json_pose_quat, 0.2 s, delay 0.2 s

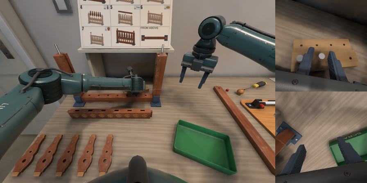R 499 -231 189, 0 0 -100, -55 -83 0, 68. L 640 25 55, 76 9 -64, 12 -99 0, 30. Base. Head 0 40. Camera 114 0 460, 77 0 -64, 0 -100 0
{"right": {"position": [0.499, -0.231, 0.189], "rotation": [0.001, 0.958, -0.287, -0.002], "gripper": 0.068}, "left": {"position": [0.640, 0.025, 0.055], "rotation": [0.024, -0.904, -0.056, -0.423], "gripper": 0.030}, "base": [0.000, 0.000, 0.000], "head": [0.000, 0.699]}

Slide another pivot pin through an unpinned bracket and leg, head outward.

{"left": {"position": [0.640, 0.026, 0.055], "gripper": 0.000}}
